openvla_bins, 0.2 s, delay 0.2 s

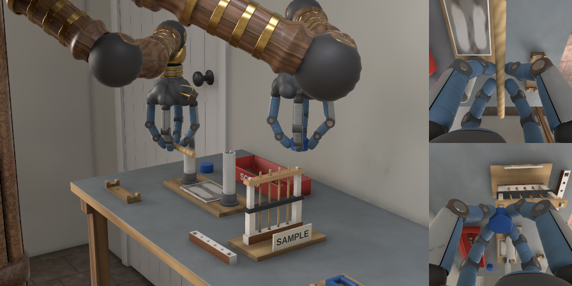R 194 -4 1623, 0 96 28, -98 -6 21, 32, tips 0 -25 178, 25 0 178, 0 27 178, -26 0 178. L -111 -2 1900, 0 96 28, -21 27 -94, 24, tips 0 22 179, 22 -1 179, 1 -21 179, -22 1 178. Base. Camera 676, 0 -96 -28

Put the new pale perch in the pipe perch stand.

128 128 128 128 128 128 22 128 128 128 128 128 128 128 128 128 128 128 128 154 115 123 128 128 128 12 128 128 128 128 128 128 127 128 128 128 127 128 128 128 128
